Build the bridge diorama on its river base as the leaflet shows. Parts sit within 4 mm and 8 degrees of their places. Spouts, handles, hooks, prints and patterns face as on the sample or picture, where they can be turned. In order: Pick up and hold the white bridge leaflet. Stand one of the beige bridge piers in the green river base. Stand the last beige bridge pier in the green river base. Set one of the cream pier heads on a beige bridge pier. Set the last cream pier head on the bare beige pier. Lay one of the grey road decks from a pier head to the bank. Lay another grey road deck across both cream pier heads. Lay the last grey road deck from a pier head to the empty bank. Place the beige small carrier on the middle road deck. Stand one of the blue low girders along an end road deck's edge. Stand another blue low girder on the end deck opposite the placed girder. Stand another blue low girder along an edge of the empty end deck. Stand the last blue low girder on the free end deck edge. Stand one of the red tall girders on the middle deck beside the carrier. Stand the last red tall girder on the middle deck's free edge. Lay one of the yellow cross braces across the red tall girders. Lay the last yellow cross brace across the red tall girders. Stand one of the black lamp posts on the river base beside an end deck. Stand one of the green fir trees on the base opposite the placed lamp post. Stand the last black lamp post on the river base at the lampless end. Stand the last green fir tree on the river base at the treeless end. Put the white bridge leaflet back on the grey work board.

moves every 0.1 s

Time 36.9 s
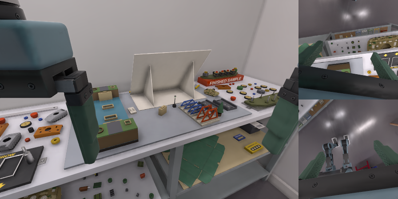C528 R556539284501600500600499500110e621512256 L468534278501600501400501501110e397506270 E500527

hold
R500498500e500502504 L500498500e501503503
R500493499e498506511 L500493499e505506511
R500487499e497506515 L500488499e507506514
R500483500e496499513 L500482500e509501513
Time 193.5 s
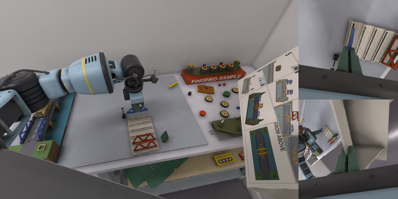C546 R614543307453587517581550470003e637530229 L483620349501600501525500403003e413565317 E515546

L462477508499485500500
L454486510499483500500
L452492510500482500500
L452495510500482500500e468492485
L452496510499482500500e470491484
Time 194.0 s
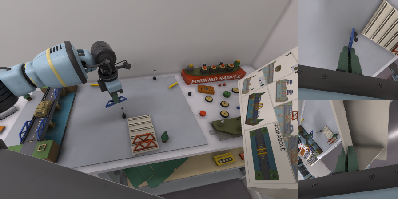C546 R614543307453587517581550470003e637530229 L459612354501600500554500416003e396560311 E515546

L452497511500482500500
L452497511500482500500
L452497510500482501500
L452497510500482501500
L452497510500481500500
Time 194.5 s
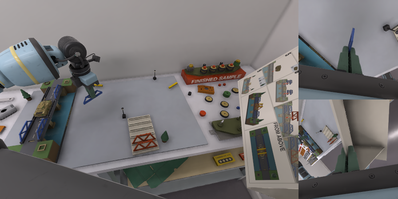C546 R614543307453587517581550470003e637530229 L432610360500600500580500440003e382557302 E515546

L452496511500482500500
L451496511500482500500
L451497510500482500500
L452497510500482500500
L452497511500482500500
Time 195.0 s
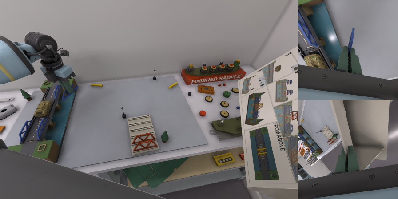C546 R614543307453587517581550470003e637530229 L405608365501600500596499471003e375555295 E515546

L452497511500482501500
L452497511500482501500
L452498511500482500500
L453504510500482500500
L457512510500484501500
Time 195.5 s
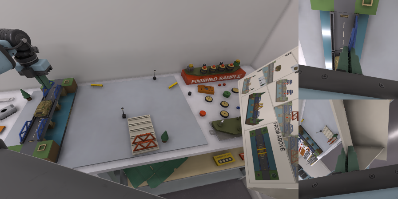C546 R614543307453587517581550470003e637530229 L378608370501600500600499506003e374555294 E515546

L469516508500488501500
L484517504501494501500
L494513501501498501500
hold
L500501500
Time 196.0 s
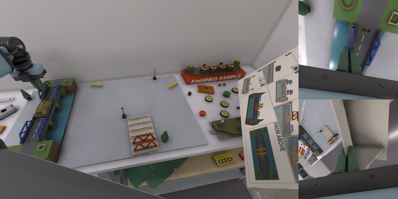C546 R614543307453587517581550470003e637530229 L369614372500600501598500518003e376557296 E515546

hold
hold
L501501499497500500500
L502502499495500500500
L502503500496500500500
L501504500
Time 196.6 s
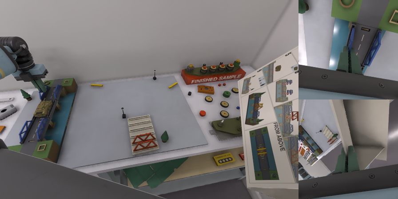C546 R614543307453587517581550470003e637530229 L370615372500600495598501518003e379557299 E515546

L500503503
L500504505500500500500
L499506504503500500500
L499508501505500501500e489499489
L499508498
